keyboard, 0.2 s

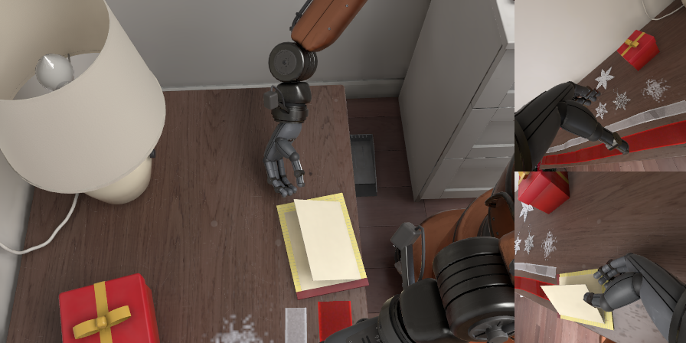R 22 869 396, 37 21 -90, -63 77 -8, 27, tips 12 20 104, 17 60 105, 3 59 105, -11 60 102. L 68 655 83, 0 100 0, 92 0 39, 81, tips 13 10 103, 18 -89 104, 3 -89 105, -11 -90 102. Camera 1693, -4 90 44, 100 5 0

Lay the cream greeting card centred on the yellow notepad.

R> a8 r26 w17
